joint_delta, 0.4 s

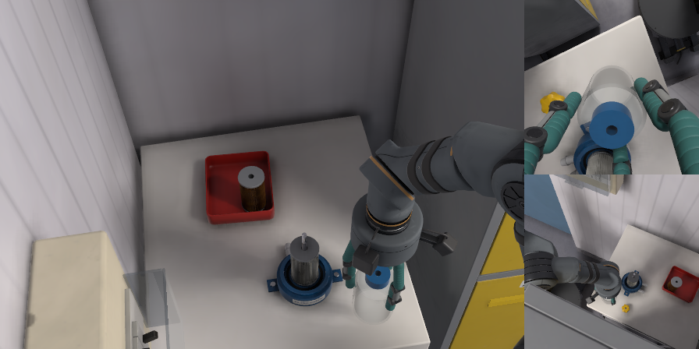R joints 23 -59 16 124 -12 46 -83, 437 109 86, 0 0 -100, -95 -31 0, 70. Torso joints 793. Camera -72 317 1089, 61 -4 -79, -14 -99 -5

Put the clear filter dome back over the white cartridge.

R498502487494494521494491
